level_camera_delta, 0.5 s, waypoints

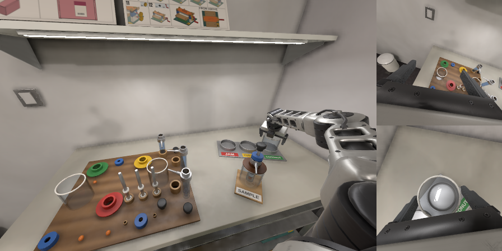R 493 422 614, 38 85 36, 69 0 -73, 103. L -433 61 114, -31 54 78, 93 -1 38, 110. Base. Head -34 29. Camera 1370, 0 48 88, 100 0 0

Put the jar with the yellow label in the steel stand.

R461440486495490501504 L500500500 B500500500 E497500
